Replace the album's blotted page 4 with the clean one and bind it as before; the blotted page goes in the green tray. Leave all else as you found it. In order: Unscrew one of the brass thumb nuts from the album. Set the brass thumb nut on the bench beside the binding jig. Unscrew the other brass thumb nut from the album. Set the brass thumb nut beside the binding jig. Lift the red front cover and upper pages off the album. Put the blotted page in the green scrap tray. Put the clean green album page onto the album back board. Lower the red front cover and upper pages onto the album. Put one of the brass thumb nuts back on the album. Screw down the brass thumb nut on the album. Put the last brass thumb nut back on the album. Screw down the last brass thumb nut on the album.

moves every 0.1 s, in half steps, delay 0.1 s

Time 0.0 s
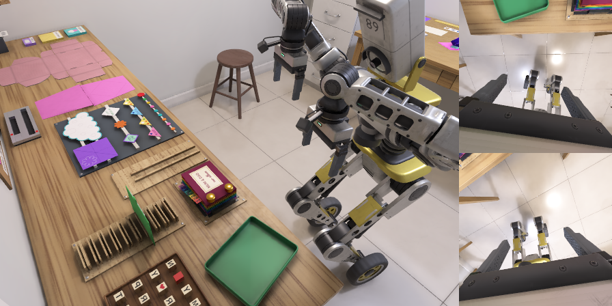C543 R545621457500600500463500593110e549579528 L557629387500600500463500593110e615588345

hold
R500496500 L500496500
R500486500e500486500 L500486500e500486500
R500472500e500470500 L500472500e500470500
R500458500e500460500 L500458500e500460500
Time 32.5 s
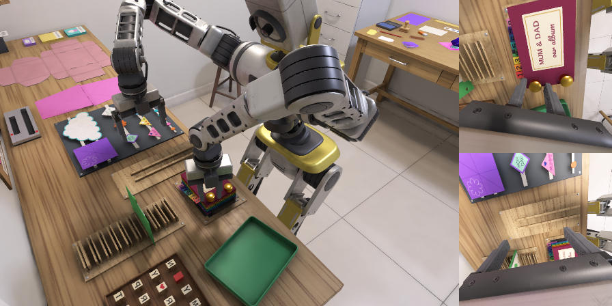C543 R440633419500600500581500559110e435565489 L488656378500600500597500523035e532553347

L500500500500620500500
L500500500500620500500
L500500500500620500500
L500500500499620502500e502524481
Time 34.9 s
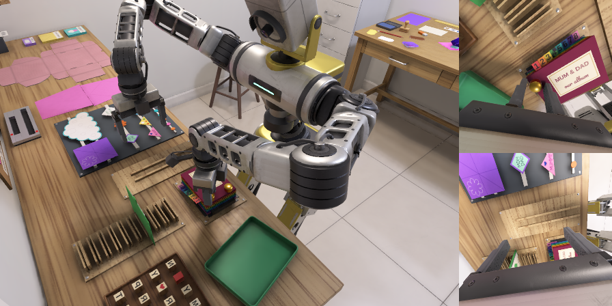C543 R440633418500600500581500559110e435565489 L488656378500600500519500598023e535580327

hold
L500500500500492500493
L500500500500450500504
L500500500500406500500e498486506
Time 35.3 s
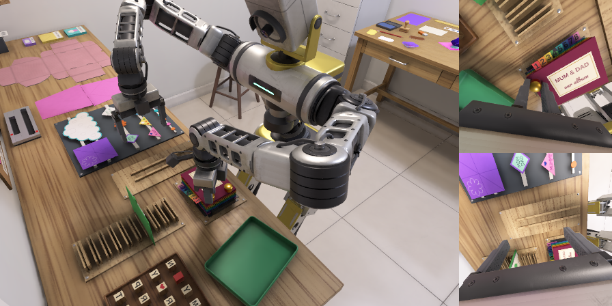C543 R440633418500600500581500559110e435565489 L488656378500600500517500599023e535579327

L500500500500384500500
L500500500500380500500
L500500500501380498500e497484508
L500500500500380500500
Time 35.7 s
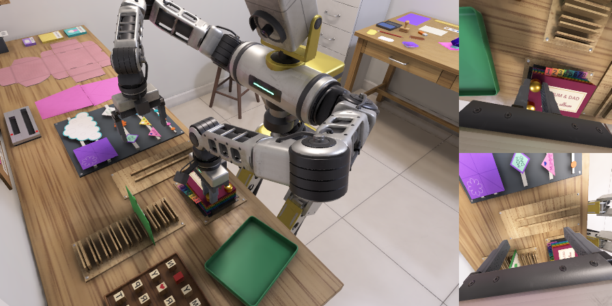C543 R440633418500600500581500559110e435565489 L488656378500600500434500575023e535577328

L500500500500380500500
L500500500500380500500e498482509
L500500500500378500500
L500500500500378500500
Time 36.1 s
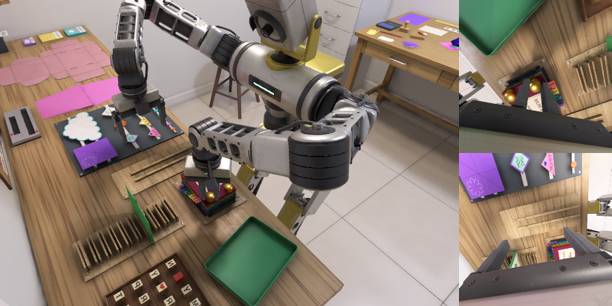C543 R440633418500600500581500559110e435565489 L488656378500600500400500495023e534573330

L500500500500380500500e497480510
L499500502500380500500
L499500502500380500500
L500500500500380500500e499476514
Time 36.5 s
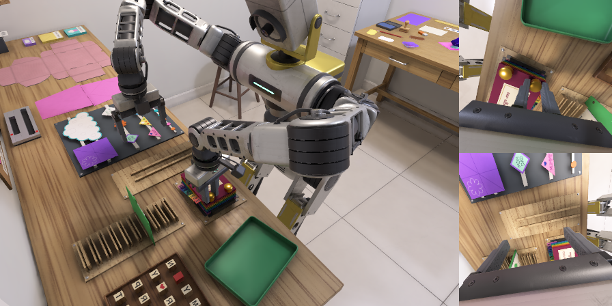C543 R440633419500600500581500559110e435565489 L488656378500600500442500419023e534569332

L500500500500380500500
L500500500500378500500
L500500500500378500500e497472520
L500500500500380500500
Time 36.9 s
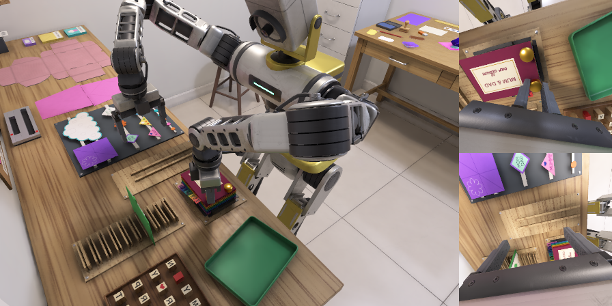C543 R440633419500600500581500559110e435565489 L488656378500600500516500401023e534564335

L500500500500380500500
L500500500500380500500
L500500500500380500500
L500500500500380500500e492464537
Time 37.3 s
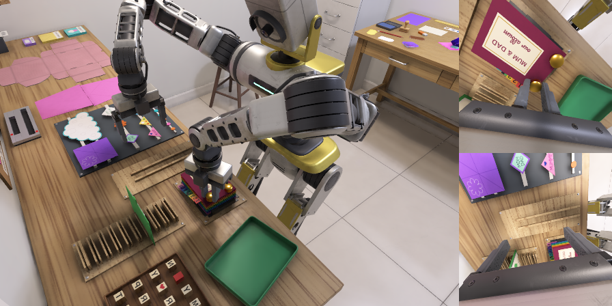C543 R440633418500600500581500559110e435565489 L488656378500600500592500461023e533558340

L500500500500380500500
L500500500500388500500
L500500500500430500500
L500500500500474500500
